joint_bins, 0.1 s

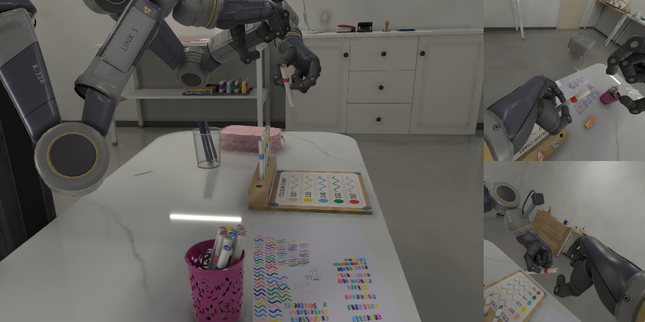R joints 17 35 -55 121 8 -70 36, 479 45 347, 43 40 -81, 78 29 56, 28, tips 16 17 107, 16 77 109, 6 44 74, -10 41 66, -22 39 59. L joints 45 50 -56 86 83 -78 22, 508 92 262, -37 -66 -66, -92 36 16, 1, tips 17 -34 106, 19 -56 108, 7 -45 63, -10 -42 57, -21 -42 52. Torso joints 378. Base. Camera 550 -766 404, -16 93 -33, 99 15 -3

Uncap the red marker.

123 125 120 129 104 127 128 48 127 126 128 127 126 128 128 128 128 128 128 128 128 128 128 128 128 128 128 128 128 128 0 128 128 128 128 128 128 128 128 128 128 128 128 128 128 128 128 128 128 128
